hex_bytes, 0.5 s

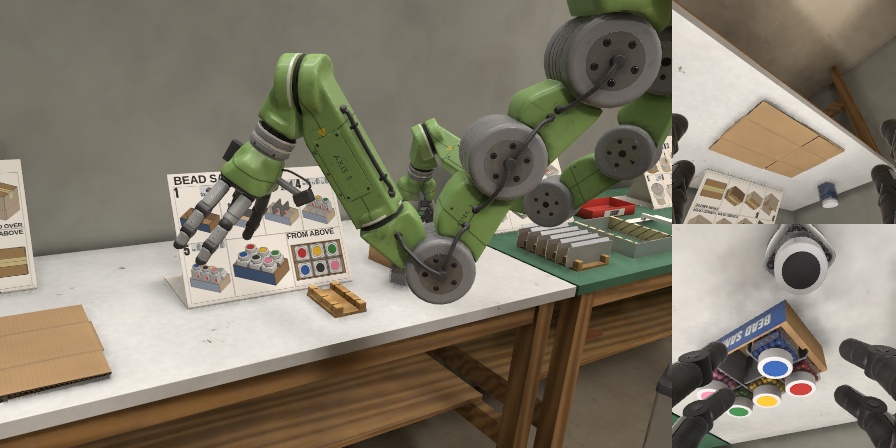R 211 449 1469, -6 92 39, -99 0 -15, 76, tips 19 -46 147, 18 46 147, -18 45 146, -18 -45 146. L -151 293 830, -46 89 6, -27 -8 -96, 126, tips 18 74 147, 18 -74 147, -18 -74 147, -18 74 147. Base. Camera 594, 2 30 95, 100 -7 0

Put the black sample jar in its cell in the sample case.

A8A89F68775C7F668F652800800800800800800800800800800800800801805800800800800000800800800800800800800800800800800800800800800
